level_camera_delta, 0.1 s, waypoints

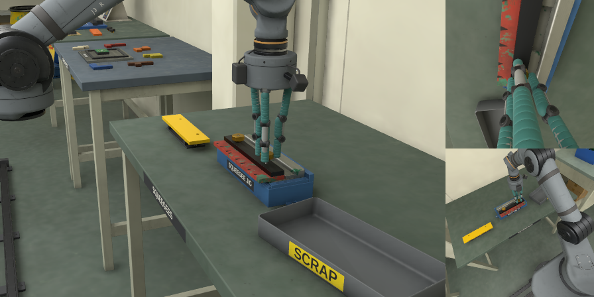R 90 375 1001, 0 100 0, 27 0 96, 25. Base. Camera 467, 0 35 94, 100 0 0

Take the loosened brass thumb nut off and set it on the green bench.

R500498500500495500491 B500499500
